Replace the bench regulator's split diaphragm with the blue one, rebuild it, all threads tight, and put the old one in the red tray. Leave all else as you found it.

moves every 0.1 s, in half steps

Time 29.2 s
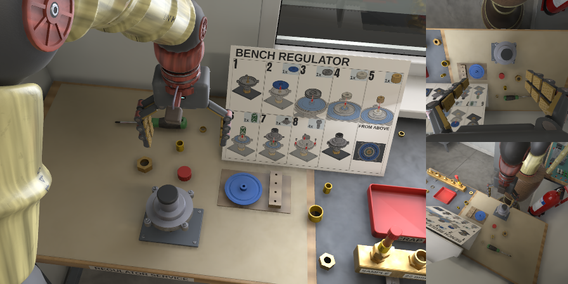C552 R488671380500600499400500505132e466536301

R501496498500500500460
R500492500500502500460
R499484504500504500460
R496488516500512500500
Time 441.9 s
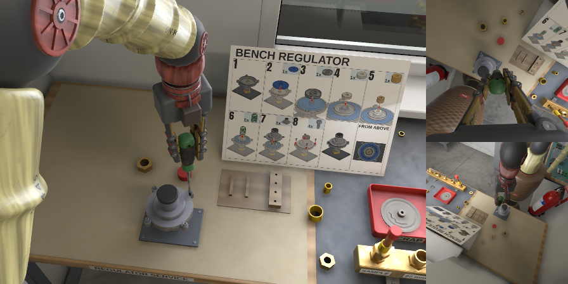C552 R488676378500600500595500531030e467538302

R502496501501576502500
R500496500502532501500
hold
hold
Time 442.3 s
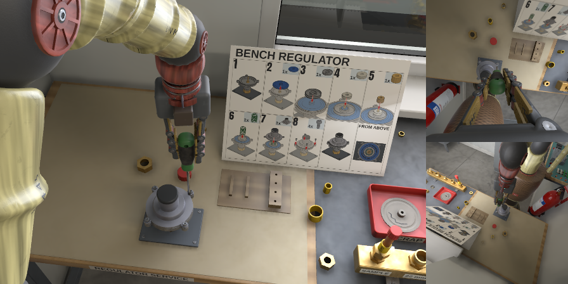C552 R488675379500600500600500507030e467538302

R502494499
R501490498500492500500
R501490496499450498500
R498494494501404498500
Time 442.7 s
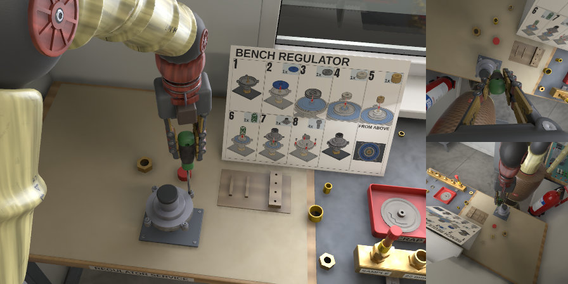C552 R488675378501600500595500530030e467537301

R498496494500380500500
R500496494500376500500
R502498493500376500500
R502498493500374500500
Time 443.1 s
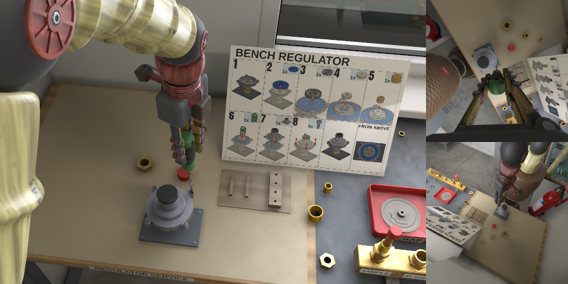C552 R488675378500600500538500592030e467537301

R504496493499374498500
R505496494499374498500
R505496496499374498500
R503498497500374500500
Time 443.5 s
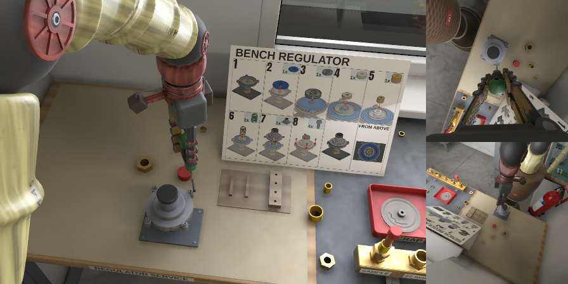C552 R489674377500600500452500588030e467537300

R504498499500376500500
R504498499500376500500
R504496501499374498500
R504496501501374498500
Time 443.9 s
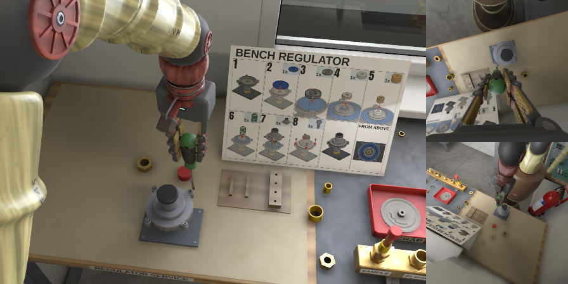C552 R489675377500600500402500518030e467537301

R504496501502374499500
R502496501500374500500
R501498502499374498500
R501502502499374498500
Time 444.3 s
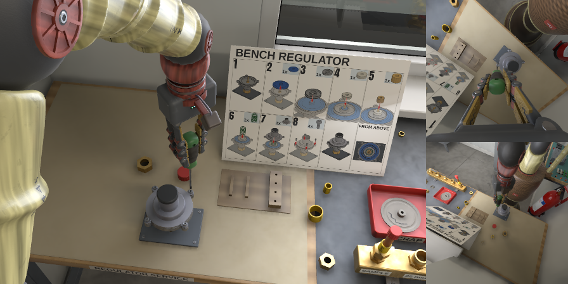C552 R490675378500600500424500435030e467537301

R499502502502374499500
R499500502502374499500
R498498501502374499500
R498498499499382498500
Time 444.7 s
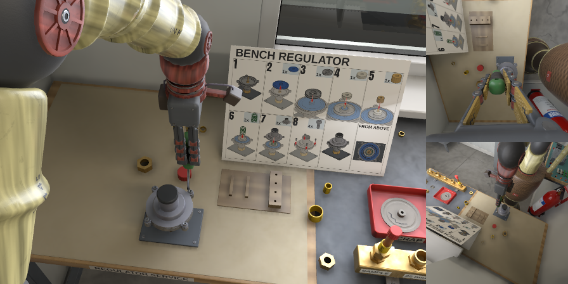C552 R489675379500600500503500400030e467538302

R498498499500424500500
R499498498500470500500
hold
hold
R501492498
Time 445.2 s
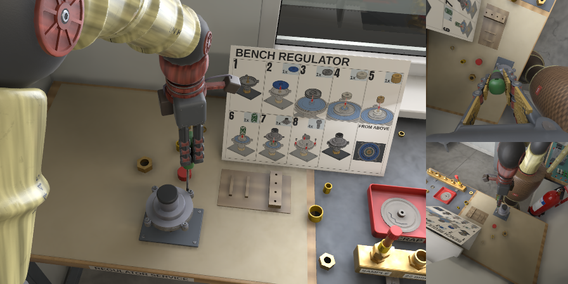C552 R489675379500600501526501403030e467538302

R497488497499500498500
R486486494500500492500
R474488491500498487500
R474492491
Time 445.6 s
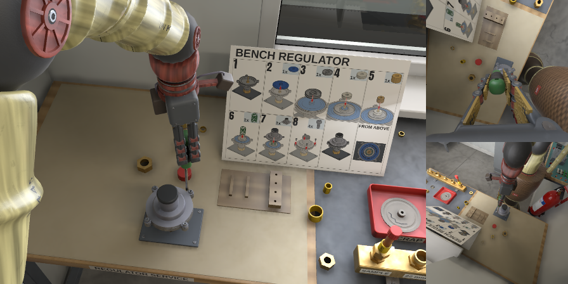C552 R487674378505600501526499403030e465537300

R481498491
hold
hold
R503496497
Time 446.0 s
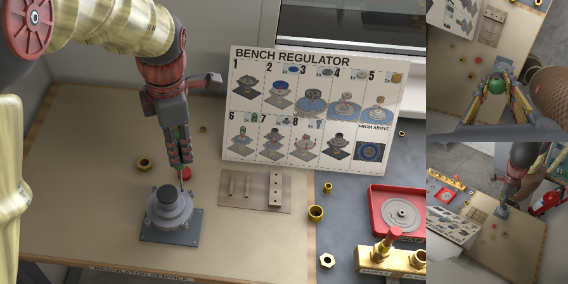C552 R484674378506600501526499404030e464537299

hold
hold
hold
R499500498
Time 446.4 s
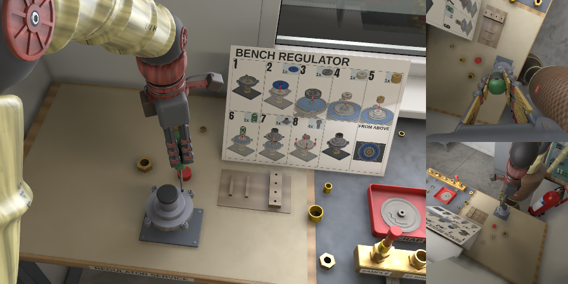C552 R484674377506600501526499404030e464536299

R499502498
R501504498
R501504498
R501504498
